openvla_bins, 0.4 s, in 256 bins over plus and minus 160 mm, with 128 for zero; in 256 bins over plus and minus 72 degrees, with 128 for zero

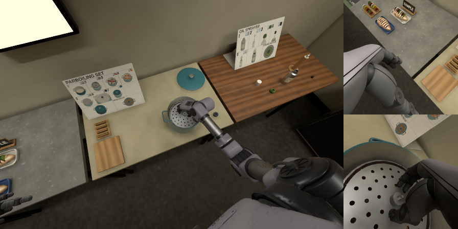R 85 -7 927, 1 40 91, -85 -48 22, 48, tips 15 15 124, 23 79 125, 5 78 125, -11 40 66, -27 38 60. L -468 256 420, 40 6 91, 90 -23 -38, 96, tips 15 12 123, 26 -105 124, 5 -106 125, -16 -106 122, -40 -102 103. Base. Head -35 66. Camera 933, 0 -41 -91

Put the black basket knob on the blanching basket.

131 112 93 129 128 129 129 128 128 128 128 128 128 128 128 128 128 128 128 128 128 128 128 128 128 128 128 128 255 128 128 128 128 128 128 128 128 128 128 128 128 128 128 128 128 128 128 128 128
